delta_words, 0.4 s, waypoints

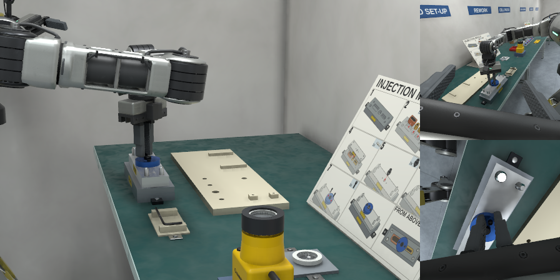R -151 393 1507, 0 100 0, 61 0 79, 15. L -411 152 1713, 75 7 -65, -63 35 -69, 110. Base. Camera 471, 0 24 97, 100 0 0

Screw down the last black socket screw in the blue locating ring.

R right 3 away 2 cw 31 close 15 L right 0 B500500500
